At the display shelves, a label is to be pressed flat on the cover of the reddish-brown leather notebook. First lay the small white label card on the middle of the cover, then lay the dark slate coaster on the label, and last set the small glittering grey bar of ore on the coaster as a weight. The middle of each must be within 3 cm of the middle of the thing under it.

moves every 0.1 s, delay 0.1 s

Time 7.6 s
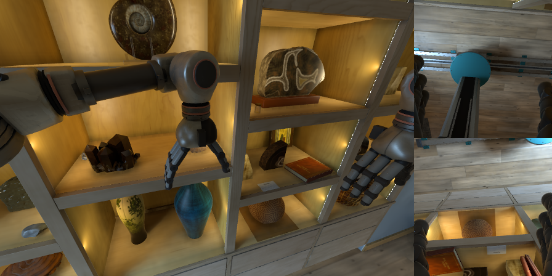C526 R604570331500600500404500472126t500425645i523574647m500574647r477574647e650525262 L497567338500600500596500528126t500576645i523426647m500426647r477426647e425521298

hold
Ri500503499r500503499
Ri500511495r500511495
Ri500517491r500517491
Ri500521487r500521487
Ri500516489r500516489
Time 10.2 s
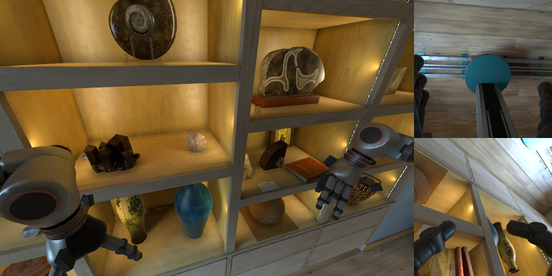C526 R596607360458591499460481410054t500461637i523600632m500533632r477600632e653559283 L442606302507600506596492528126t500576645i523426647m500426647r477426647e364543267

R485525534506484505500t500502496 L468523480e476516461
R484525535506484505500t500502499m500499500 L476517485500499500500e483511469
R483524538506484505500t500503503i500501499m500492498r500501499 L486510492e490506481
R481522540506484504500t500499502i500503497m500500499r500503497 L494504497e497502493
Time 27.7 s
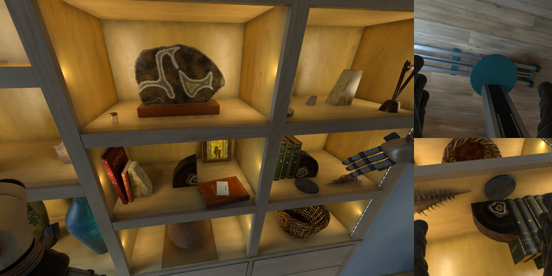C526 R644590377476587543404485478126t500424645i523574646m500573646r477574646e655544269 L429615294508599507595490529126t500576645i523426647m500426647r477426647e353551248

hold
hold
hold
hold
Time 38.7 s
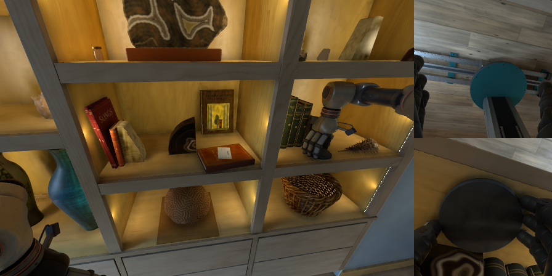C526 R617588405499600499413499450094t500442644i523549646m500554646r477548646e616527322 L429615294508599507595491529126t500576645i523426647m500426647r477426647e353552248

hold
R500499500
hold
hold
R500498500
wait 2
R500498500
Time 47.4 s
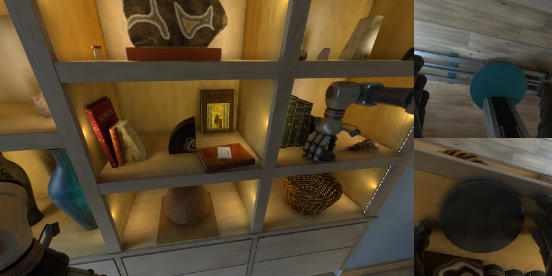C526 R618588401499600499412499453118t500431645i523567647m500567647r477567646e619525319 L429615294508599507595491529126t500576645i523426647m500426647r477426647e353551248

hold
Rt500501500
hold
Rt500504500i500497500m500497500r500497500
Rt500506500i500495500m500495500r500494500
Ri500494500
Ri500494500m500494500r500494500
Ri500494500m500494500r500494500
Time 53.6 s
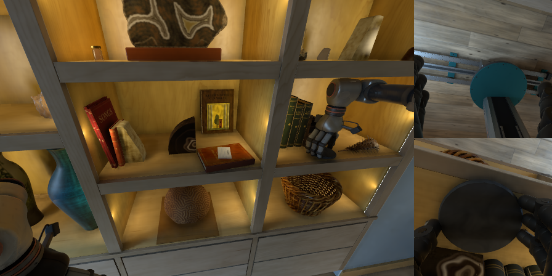C526 R618586401499600499412499453094t500441645i523548646m500553646r477548646e619524318 L429615294508599507595491529126t500576645i523426647m500426647r477426647e353551248

R501499491501500500500
R501499490502500501500
R501499490502500501500
R502500489503501500500
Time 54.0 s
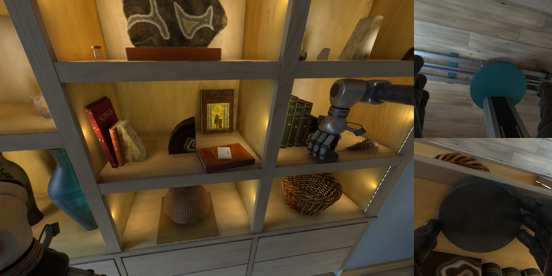C526 R618586398498600501412499453094t500441645i523548646m500553646r477548646e622523315 L429615294508599507595491529126t500576645i523426647m500426647r477426647e353551248

R502499487504501500500
R501498486506501501500
R500497484507501502500
R500496482507501502500
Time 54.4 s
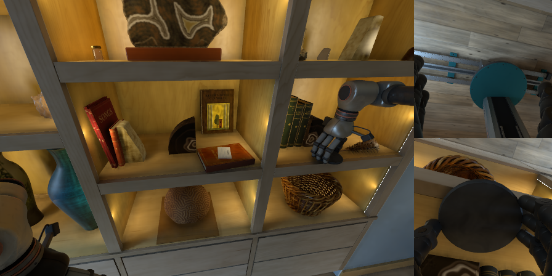C526 R619585392498600509411502454094t500441645i523548646m500553646r477548646e629522306 L429615294508599507595490529126t500576645i523426647m500426647r477426647e353551248

R499494480508501501500e525509469
R495491474508502501500e526511465
R491489468507503502500
R486486465507504502500
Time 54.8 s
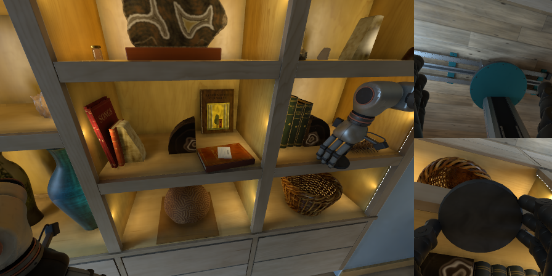C526 R617582382496598522410506457094t500441645i523548646m500553646r477548646e640525292 L429615294508599507595490529126t500576645i523426647m500426647r477426647e353552248

R484485465506505501500
R486486469504504501500
R490489476502503501500
R495494487
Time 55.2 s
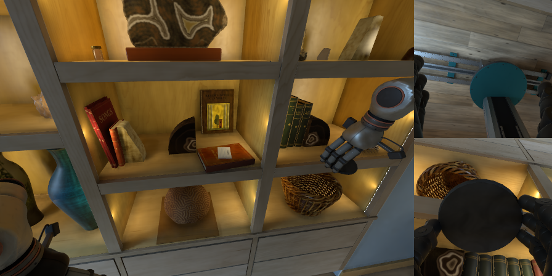C526 R611577369496595531407508463094t500441645i523548646m500553646r477548646e649530277 L429615294508599507595490529126t500576645i523426647m500426647r477426647e353552248

R499497496
hold
R501500500500500500500
hold
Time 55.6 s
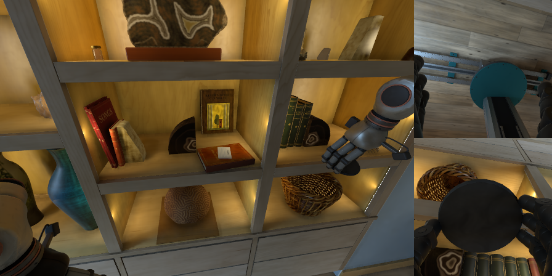C526 R611576366496595531407507464094t500441645i523548646m500553646r477548646e649529274 L429615294508599507595491529126t500576645i523426647m500426647r477426647e353551248

hold
hold
B500506500
B502515499
B504526498
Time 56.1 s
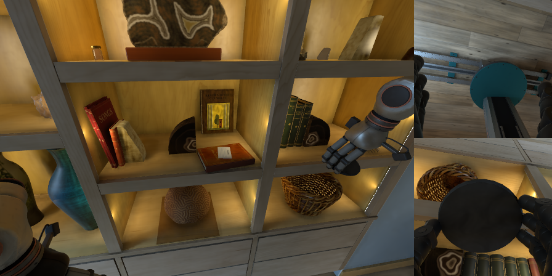C526 R610576366496595531407507464094t500441645i523548646m500553646r477548646e649530274 L429615294507599507595491529126t500576645i523426647m500426647r477426647e352551248

B505537497
B506546497
B506553496
B507558496
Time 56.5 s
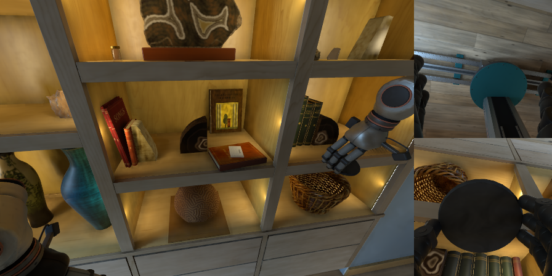C526 R611576366496595531407507464094t500441645i523548646m500553646r477548646e649530274 L429615294507599507595491529126t500576645i523426647m500426647r477426647e353551248

B508562496
B508564496
B507564495
B507562495
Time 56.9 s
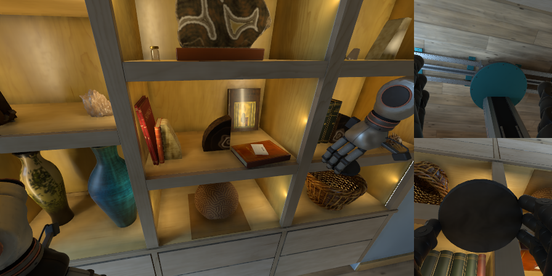C526 R611576366496595531407507464094t500441645i523548646m500553646r477548646e649530274 L429615294508599507595491529126t500576645i523426647m500426647r477426647e353551248

B507559496
B505553496
R500500500 B504546497
B504538497
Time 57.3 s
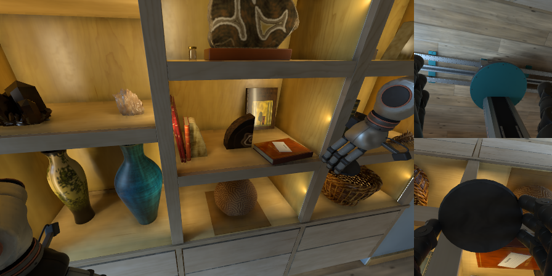C526 R611576366496595531407508464094t500441645i523548646m500553646r477548646e650530274 L429615294508599507595490529126t500576645i523426647m500426647r477426647e353551248

B503529498
B502518499
B501507500
hold
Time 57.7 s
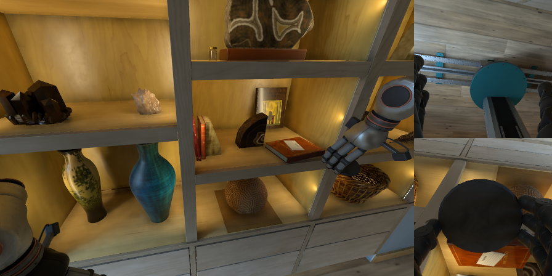C526 R611575366496595531407508464094t500441645i523548646m500553646r477548646e650529274 L429615294508599507595490529126t500576645i523426647m500426647r477426647e354551248

hold
hold
hold
hold
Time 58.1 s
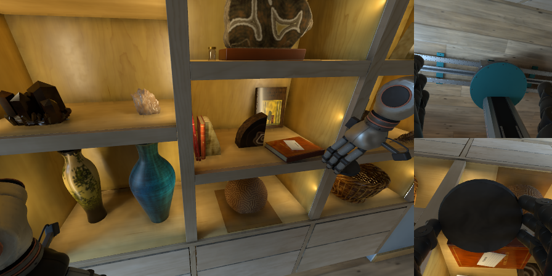C526 R610576366496595531407507464094t500441645i523548646m500553646r477548646e649530274 L429615294507599507595491529126t500576645i523426647m500426647r477426647e352551248

hold
hold
R495497512503501502500
R488495525506502504500
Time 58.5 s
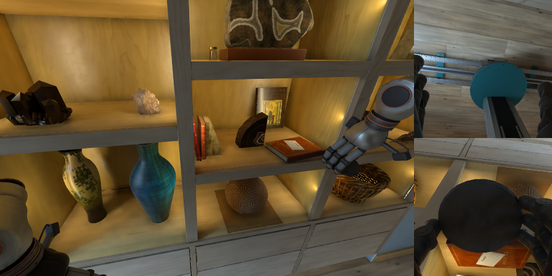C526 R611576366496595531407507464094t500441645i523548646m500553646r477548646e649530274 L429615294508599507595491529126t500576645i523426647m500426647r477426647e353551248

R485498530508502506500
R485501531510502507500
R486500533511502506500
R487497535510503505500
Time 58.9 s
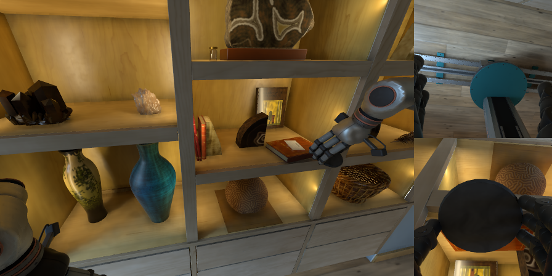C526 R605575379489590541405503468094t500441645i523548646m500553646r477548646e648531281 L429615294508599507595491529126t500576645i523426647m500426647r477426647e353551248

R487494535507503504500
R488493533505502503500
R491494528504502502500
R493495523
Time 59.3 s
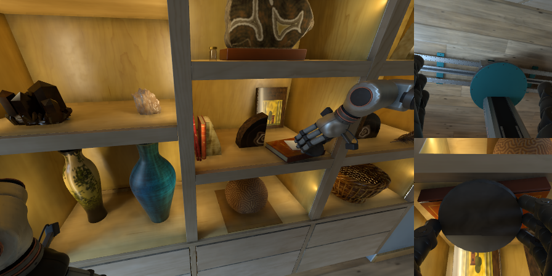C526 R599574394486585551404501472094t500441645i523548646m500553646r477548646e642526289 L429615294508599507595491529126t500576645i523426647m500426647r477426647e353551248

R494496519502501501500
R495498516502501501500
R496501513
R497502510501501500500
